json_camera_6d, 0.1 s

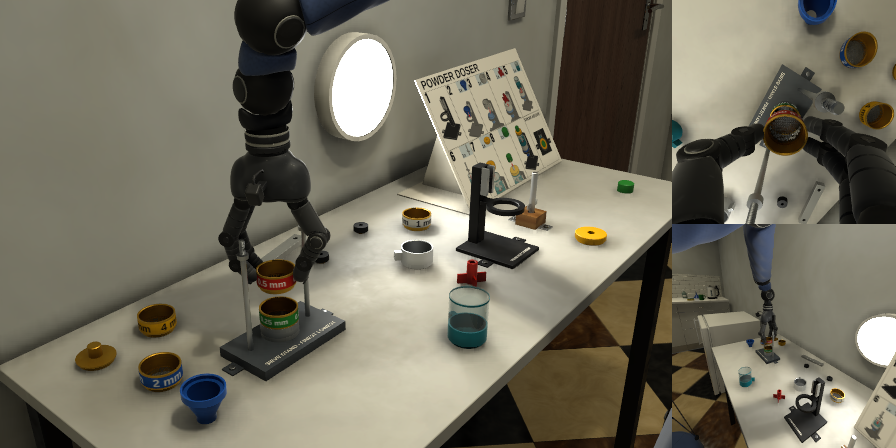R -85 61 1034, 3 91 41, -97 -8 24, 48, tips 0 -36 176, 15 34 178, -15 35 178. Base. Camera 604, -2 -91 -41
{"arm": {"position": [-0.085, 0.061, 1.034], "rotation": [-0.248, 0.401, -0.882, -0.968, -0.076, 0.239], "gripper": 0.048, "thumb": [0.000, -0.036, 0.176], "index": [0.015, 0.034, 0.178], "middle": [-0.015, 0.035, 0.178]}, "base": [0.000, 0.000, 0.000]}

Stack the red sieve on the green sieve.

{"arm": {"position": [-0.085, 0.077, 1.041], "rotation": [-0.249, 0.402, -0.881, -0.968, -0.080, 0.237], "gripper": 0.033, "thumb": [0.000, -0.020, 0.172], "index": [0.015, 0.022, 0.175], "middle": [-0.015, 0.021, 0.175]}, "base": [0.000, 0.000, 0.000]}
